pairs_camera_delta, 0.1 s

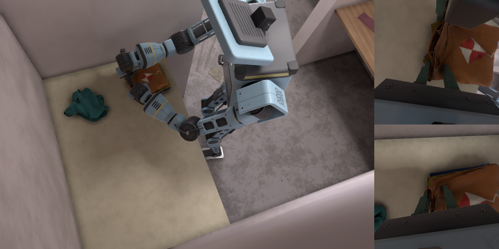R -310 -272 1790, -4 14 99, 89 -45 10, 32. L -258 -172 1763, -15 -7 99, 88 -47 10, 32. Base. Camera 1670, 11 -36 -93

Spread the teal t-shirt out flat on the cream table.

R: position x=-5 y=+2 z=-5 rotation rx=-1.0 ry=-1.2 rz=+0.4 | L: position x=-5 y=+1 z=-4 rotation rx=-0.5 ry=-1.3 rz=+0.5 | base forward=+0 left=+0 turn_left=+0.0
